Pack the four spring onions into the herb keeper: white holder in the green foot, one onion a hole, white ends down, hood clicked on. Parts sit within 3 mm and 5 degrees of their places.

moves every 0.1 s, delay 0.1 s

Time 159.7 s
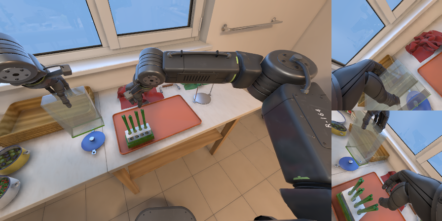C548 R473581334500600500429500571020t513523604i520556605m506556606r492534555l482532550e566538309 L417569329500600500547500412052t513498605i518434605m503433605r490434603l477430592e378524249 E497547

Lm501502500r500504499l500499500
R502500499
hold
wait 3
R501500499
hold
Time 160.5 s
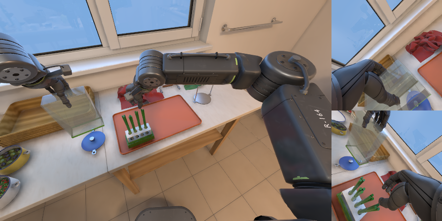C548 R473582334500600500429500571020t513523604i520556605m506556606r492534555l482532550e566539309 L417569329500600500547500412052t513498605i518434605m504433605r490434602l477429592e378524249 E497547

hold
hold
hold
hold
hold
R501500499
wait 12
R502498499
R502496499
R501492498
R501488498
hold
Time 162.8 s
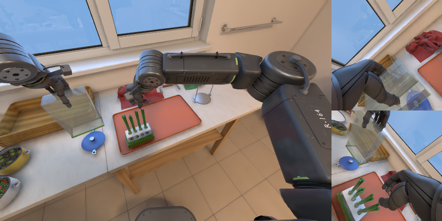C548 R473581334500600500429500571020t513523604i520556605m506556606r492534555l482532550e566538309 L417569329500600500547500412052t513498605i518434605m504433605r490434602l477429592e378524249 E497547

R501494499
R501497499
hold
hold
hold
